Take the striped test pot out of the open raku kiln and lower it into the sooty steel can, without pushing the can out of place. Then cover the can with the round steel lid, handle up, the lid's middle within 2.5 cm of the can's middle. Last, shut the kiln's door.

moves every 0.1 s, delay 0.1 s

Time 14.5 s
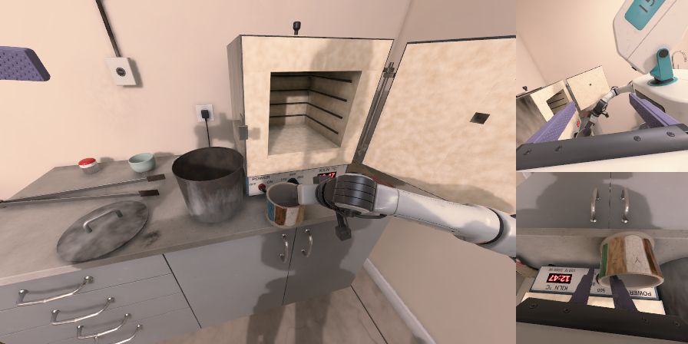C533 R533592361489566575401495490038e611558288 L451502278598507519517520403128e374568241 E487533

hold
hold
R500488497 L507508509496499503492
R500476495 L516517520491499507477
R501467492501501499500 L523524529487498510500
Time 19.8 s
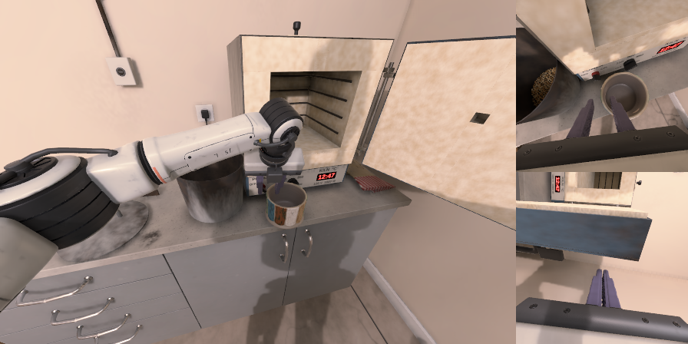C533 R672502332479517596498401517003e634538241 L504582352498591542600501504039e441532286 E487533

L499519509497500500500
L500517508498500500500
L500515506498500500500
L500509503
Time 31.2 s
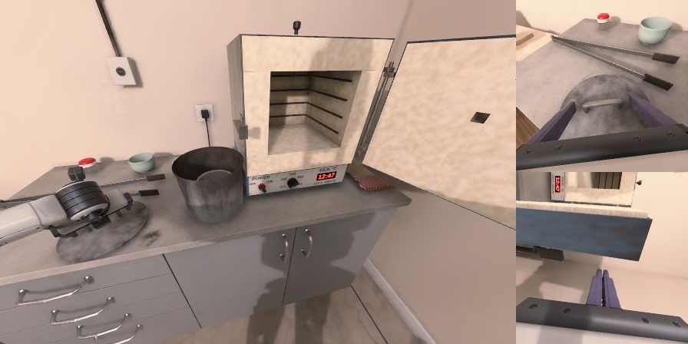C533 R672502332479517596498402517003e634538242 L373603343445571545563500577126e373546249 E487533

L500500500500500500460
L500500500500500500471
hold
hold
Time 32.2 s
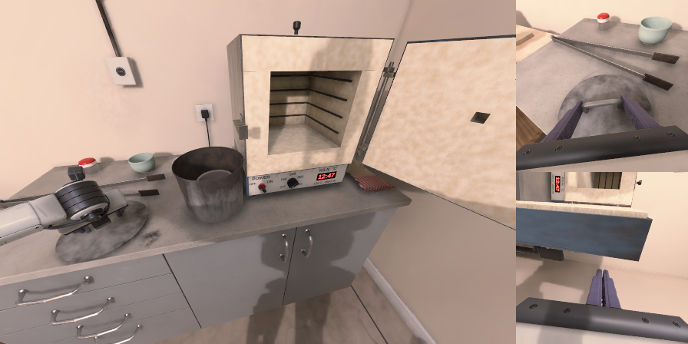C533 R672502332479517596498402517003e634538241 L374601343445571545563500577090e373545249 E487533

L511453505501505500500
L517449508501508500500
L521448510500510500500e503477504
L525448512500510501500
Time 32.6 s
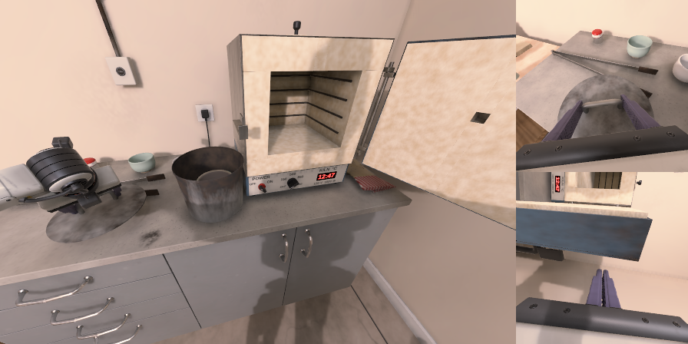C533 R672502332479517596498402517003e634538241 L378582345449571549569500572090e372539249 E487533

L528450513500510501500
L533456514500511500500
L538462515501511500500
L543471516501510500500
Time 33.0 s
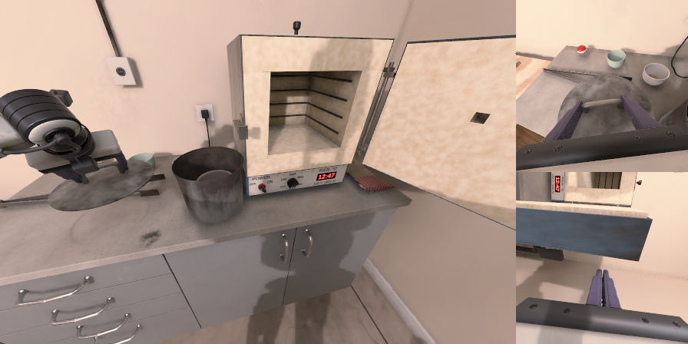C533 R672502332479517596498401517003e634538241 L390561351457571556580501560090e376529254 E487533

L547479517500510500500
L548486517500510500500
L548492517501509500500
L548496516501508500500e523493519
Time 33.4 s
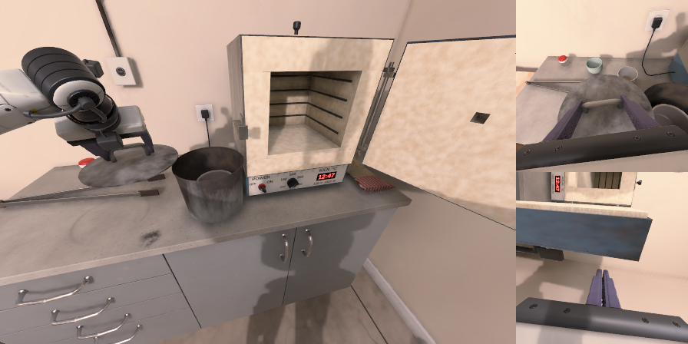C533 R672502332479517596498402517003e634538241 L410551358466571562588501547090e385525263 E487533

L548498516501508500500e525493519
L548499516500508500500
L548500516500508500500
L546500515501507500500
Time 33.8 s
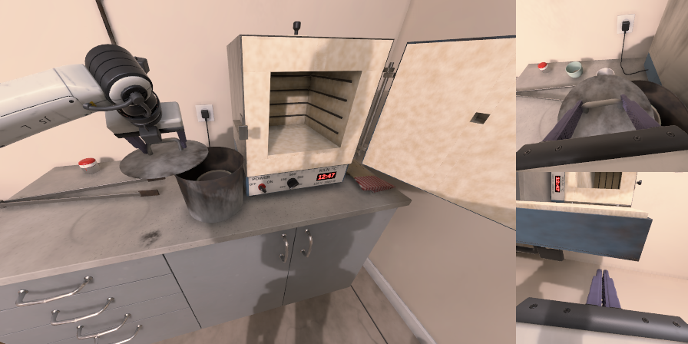C533 R672502332479517596498402517003e634538241 L431551366474571566593501536090e396522271 E487533

L543500514501506500500
L534500511500505499500
L522500507500504499500
L510499503
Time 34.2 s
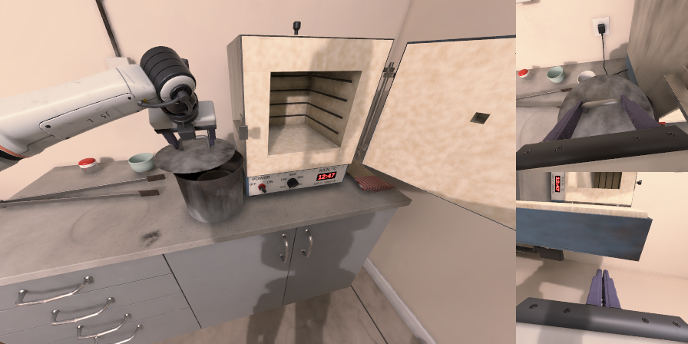C533 R672502332480517596498402517003e634538241 L450551372480571568596500528090e408522278 E487533

hold
hold
L500499500
hold
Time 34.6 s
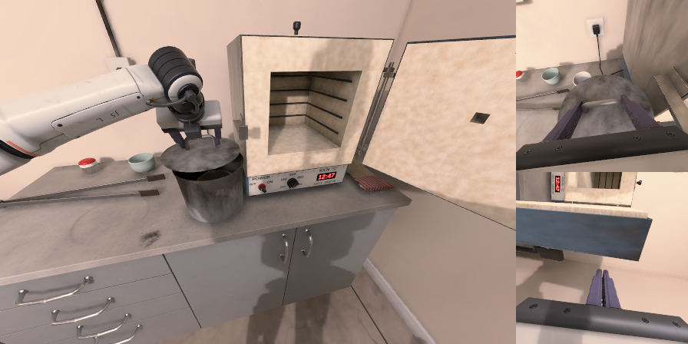C533 R672502332479517596498402517003e634538241 L452551373482571568597500526090e410522279 E487533

hold
hold
hold
hold
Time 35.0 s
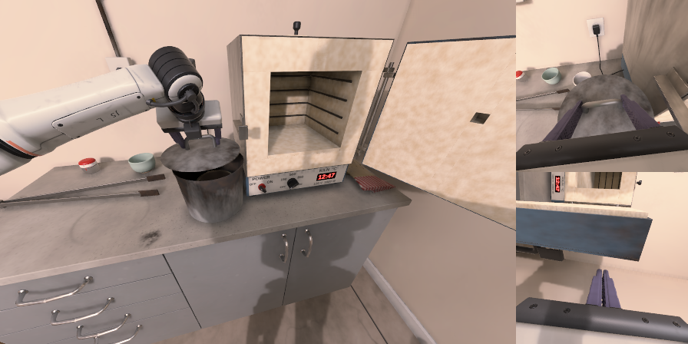C533 R672502332479517596498402517003e634538241 L452551373482571568597500526090e410522279 E487533

hold
hold
L504507500500505500500
L507515500500510500500
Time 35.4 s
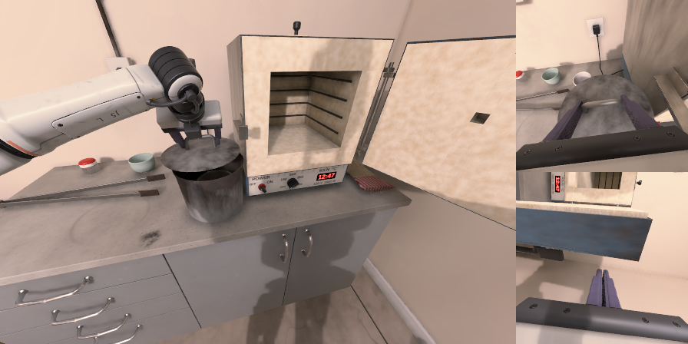C533 R672502332479517596498402517003e634538241 L452551373482571568597500526090e410522279 E487533

L505517500501509500500
L504514500500505500500
L504511500
L504509501500500500520
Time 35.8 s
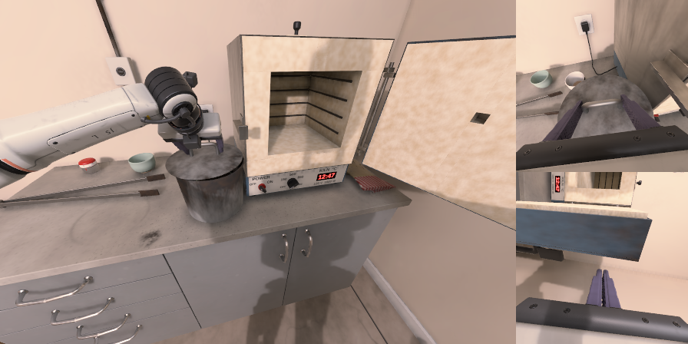C533 R672502332479517596498401517003e634538241 L455557373490571570599500514090e406526278 E487533

L502506501
L501505500
hold
hold
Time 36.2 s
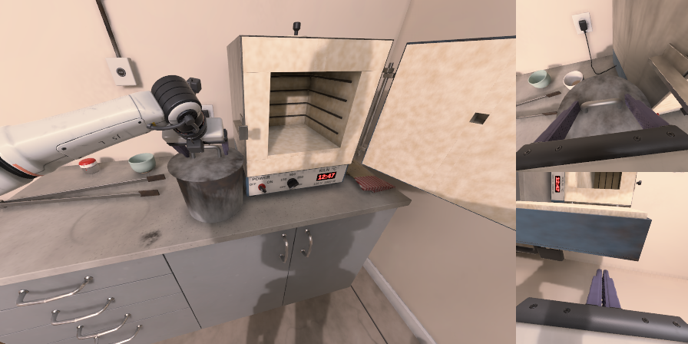C533 R672502332479517596498401517003e634538241 L456559373489570570599501514110e406527278 E487533

hold
hold
hold
hold
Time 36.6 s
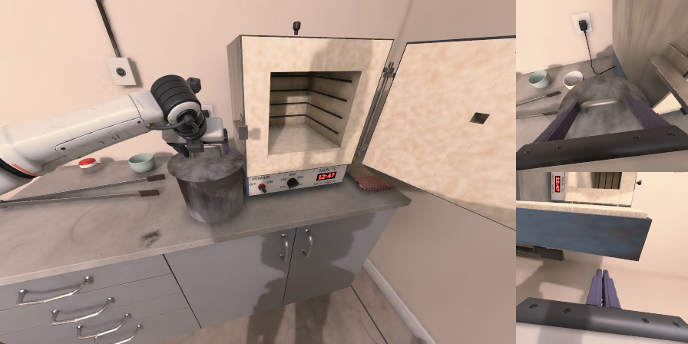C533 R672502332479517596498401517003e634538241 L456559373489570571599500514110e406527278 E487533

R492499495 L500494493
R485499489 L501485487
R481499484500499500500 L502476482
R478500482500497499500 L502475479
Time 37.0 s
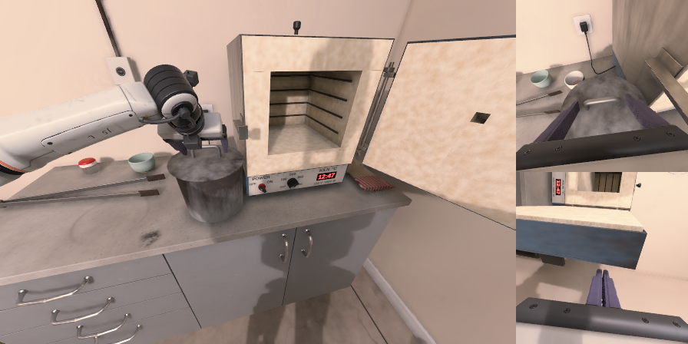C533 R668502329480517596498402517003e634540237 L456555369490570570599500514110e405525277 E487533

R472499478498493497500 L497475476
R464498471497489496500e500503492 L490476471499500500506
R455496466497485494500 L482478465
R450495466496484493500 L476482461500500500512
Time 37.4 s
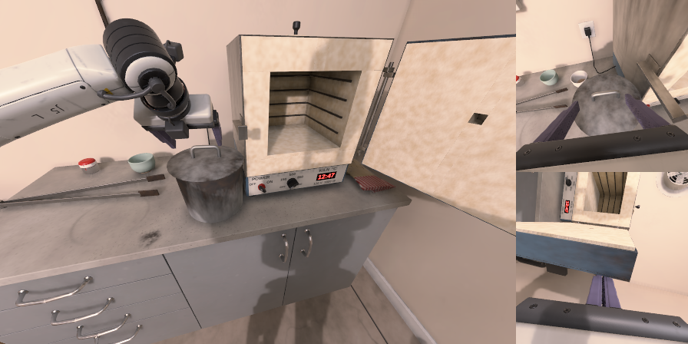C533 R654501318469521593492402520003e633543229 L453544358490571570599500514110e400520274 E487533

R446496475496483492500 L475484462
R443497486496483492500 L477486465499500500506
R440498496496483492500 L482489473
R439498503497484492500 L487494483
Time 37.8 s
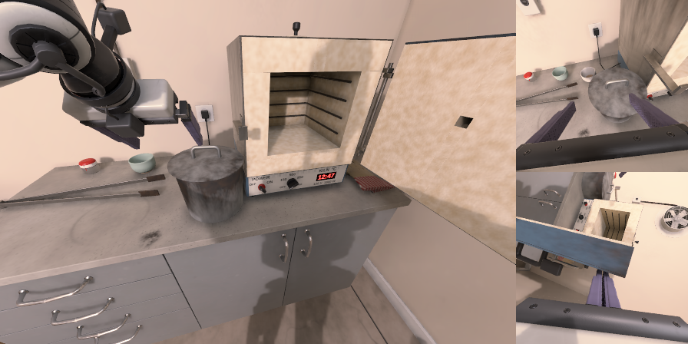C533 R631500309451531581475405521003e633543228 L443537342490570571599500514128e388518264 E487533

R439498509498484492500e502494522 L494498492
R441498512498485492500 Le499496497
R443499515498486492500
R444499518499487493500 L499500501
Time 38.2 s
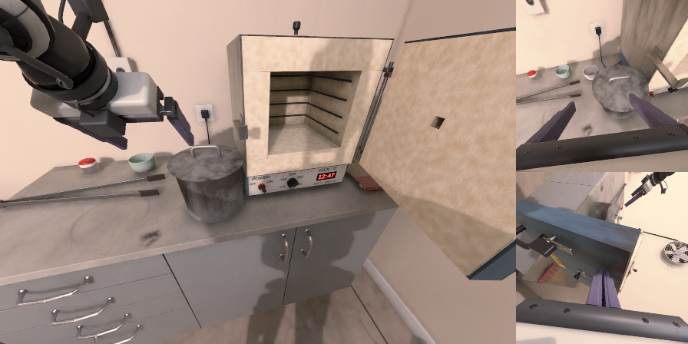C533 R605499312438541567459410516003e634540236 L441536338490571570599500514128e385517261 E487533

R446500522500488493500
R448500527500488493500
R450501530499489493500
R452501532499491493500
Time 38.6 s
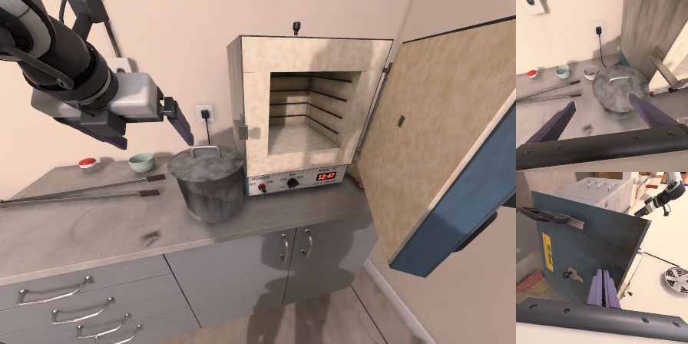C533 R582499321432549555447416508003e632535252 L441536338490571570599500514128e385517261 E487533

R451502531500493494500e483488543
R450503529500494494500
R450504530500495494500
R452505531500497494500
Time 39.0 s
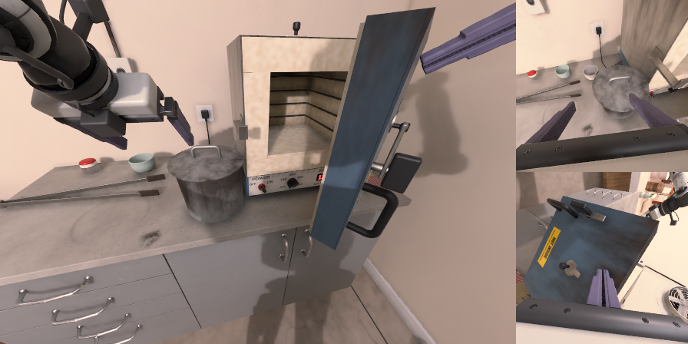C533 R560499334431556546438422502003e625530272 L441536338490571570599500514128e385517261 E487533

R456505532500498495500
R461504533500500496500
R468504531500501497500
R475504527500502498500
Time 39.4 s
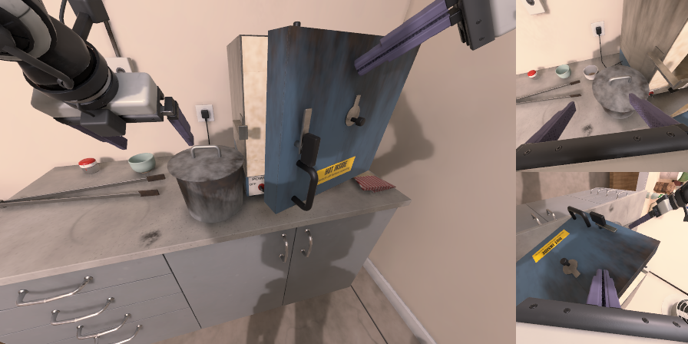C533 R541501347435561544432427501003e613525288 L441536338490571570599500514128e386517261 E487533

R482503523501502499500
R486501520501502499500
R490502516500502499500
R492502513500502499500
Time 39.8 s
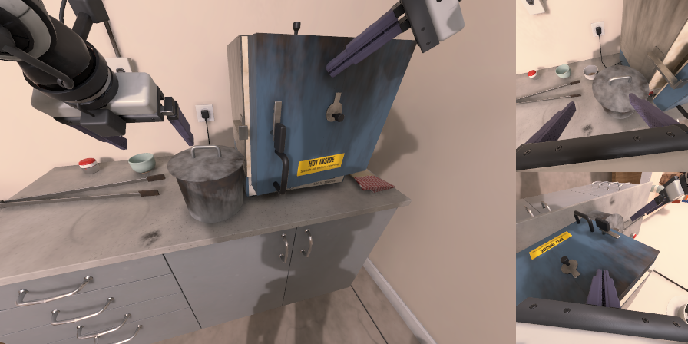C533 R533502357437563546430428503003e605522295 L441536338490571570599500514128e385517261 E487533

R493502511
R494501510500502500500
R494502510
R495502510500501499500
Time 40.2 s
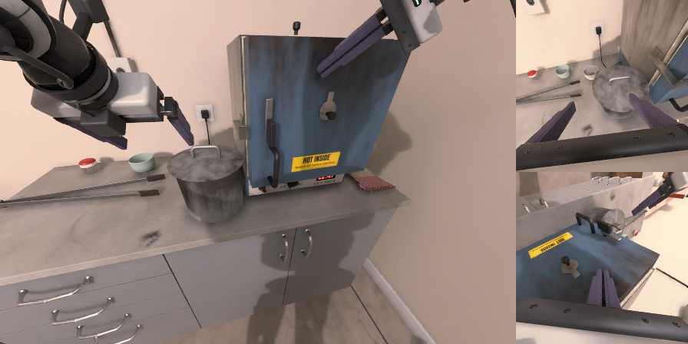C533 R530503361439563547430429505003e602521297 L441536338490571570599500514128e385517261 E487533

R497501506
hold
hold
hold
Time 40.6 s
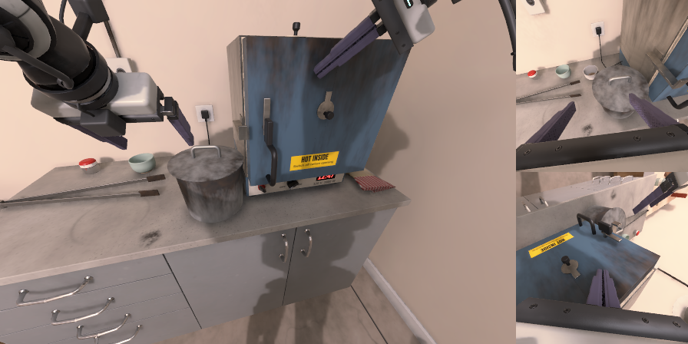C533 R530503363440564547429430505002e600521298 L441536338490571570599500514128e385517261 E487533

hold
L499501502
L499502503
L499502502
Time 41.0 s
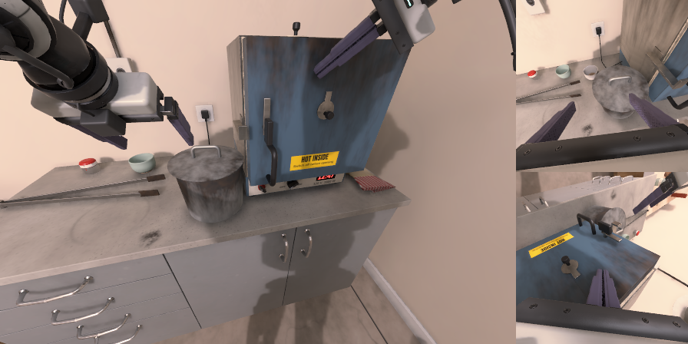C533 R530503363440564547429430505002e600521298 L441536339490571570599500514128e385517261 E487533

hold
hold
hold
R502500494501501501506
R507500484501501501514
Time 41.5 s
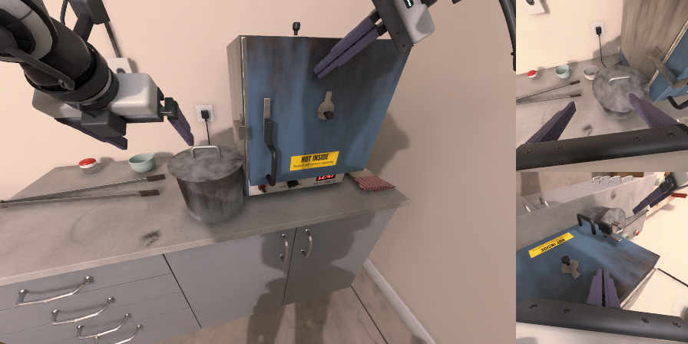C533 R530503363440564547429430505003e600521298 L441536339490571570599500514128e385517261 E487533

R512500473e519503486
R515499468500500500540
R517498465499500500538 L500500500
R518497464499500500540
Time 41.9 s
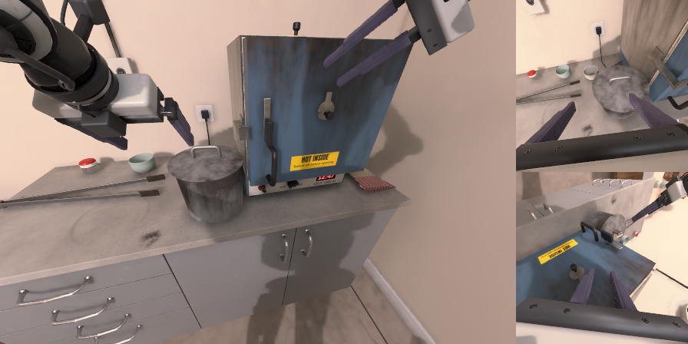C533 R535503351440563549430429505048e608523293 L441536339490571570599500514128e385517261 E487533

R520495462500499500540
R520495463500499500540
R516496470499500499534
R510498480
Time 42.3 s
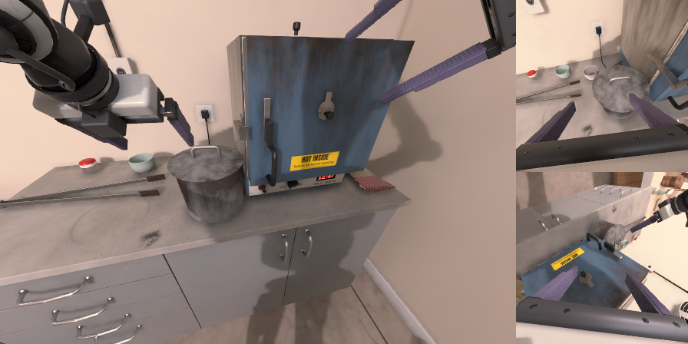C533 R544501335440563549430429505125e616525285 L441536339490571570599500514128e385517261 E487533

R505499490
hold
hold
hold
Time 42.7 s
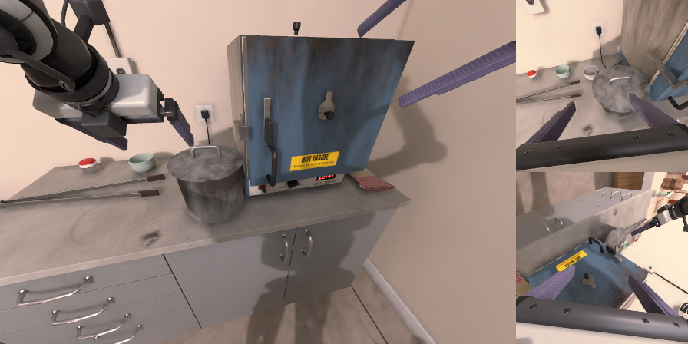C533 R546501331440564548429430506128e617524282 L441536339490571570599500514128e385517261 E487533

hold
hold
hold
hold
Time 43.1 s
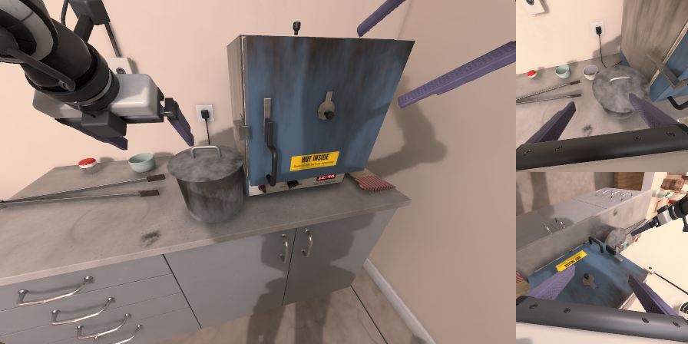C533 R546501331440564548429430506128e617524282 L441536339490571570599500514128e385517261 E487533

hold
hold
hold
hold
